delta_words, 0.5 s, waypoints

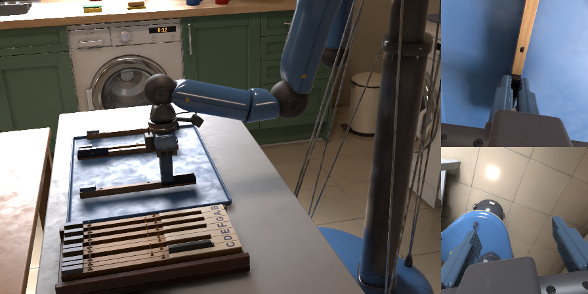R 319 602 1985, 0 100 0, 71 0 70, 94. L -148 614 1156, 0 100 0, -22 0 98, 11. Base. Camera 658, -1 42 91, 100 2 0

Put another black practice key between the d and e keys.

R right 0 L left 18 up 43 near 12 tipaway 0 close 10 B500500500
